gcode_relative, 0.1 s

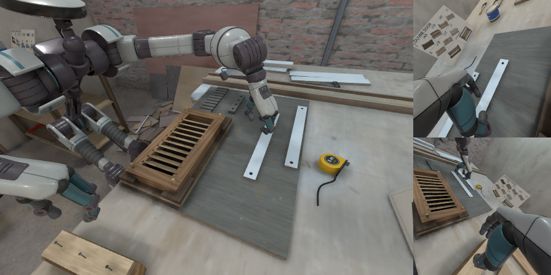R 655 -438 184, 0 0 -100, 86 51 0, 53, tips 21 21 153, 30 94 155, 6 95 155. L 903 94 89, -13 21 -97, -84 50 22, 24, tips 24 -28 135, 24 -89 138, 8 -54 91. Base. Camera 1013 -480 525, -38 66 -65, 89 44 -8

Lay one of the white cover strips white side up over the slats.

T1 G91 G1 X0.0 Y0.0 Z0.0 A0.0 B0.0 C0.0 S53.0
T2 G91 G1 X16.3 Y12.1 Z-2.8 A-1.2 B-1.0 C3.6 S26.2
T2 M100 (thumb) -0.2 -3.1 1.0
T2 M100 (index) 0.0 2.6 0.9
T2 M100 (middle) 0.0 -0.1 -1.7
